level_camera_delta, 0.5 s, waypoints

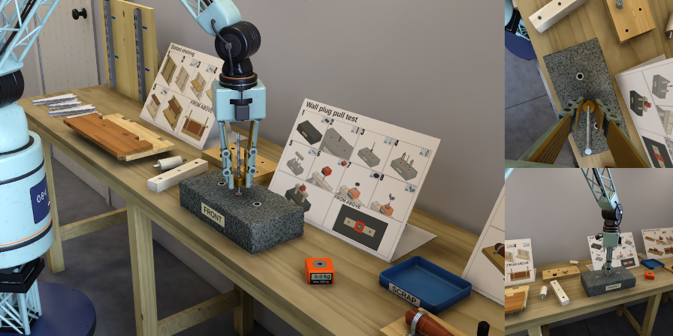R -30 646 1452, 0 100 0, 98 0 18, 28. Base. Camera 766, 0 39 92, 100 -1 0

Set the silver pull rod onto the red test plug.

R500504500500594500472 B500500500
